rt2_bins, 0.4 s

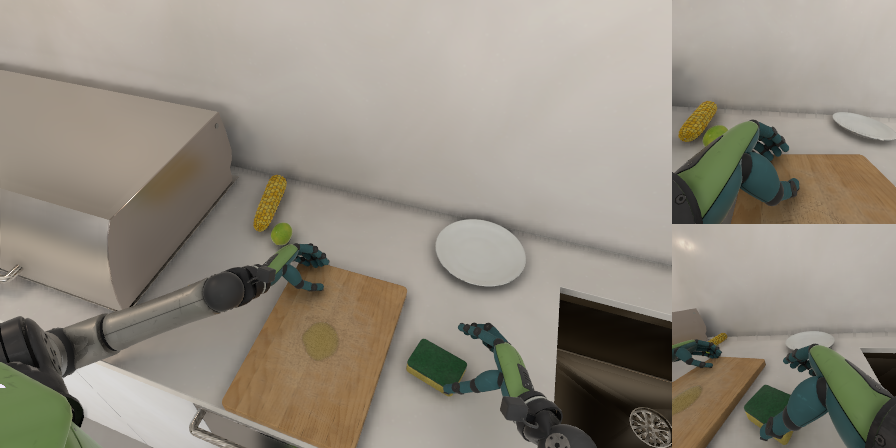R 606 -4 83, -25 75 -62, 83 49 26, 95, tips 15 -8 124, 21 101 125, 4 102 125, -12 102 122, -27 98 106. L 537 321 44, 64 -39 -66, -68 -69 -25, 42, tips 15 -18 124, 21 -75 125, 4 -76 125, -12 -76 122, -27 -78 109. Camera 232 -200 814, 39 58 -72, 81 -59 -4

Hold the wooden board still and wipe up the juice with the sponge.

0 124 133 99 128 128 128 16 128 131 128 128 126 128 128 126 128 128 127 128 129 125 130 128 128 125 128 128 128 144 128 128 128 128 128 128 128 128 128 128 128 128 128 128 128
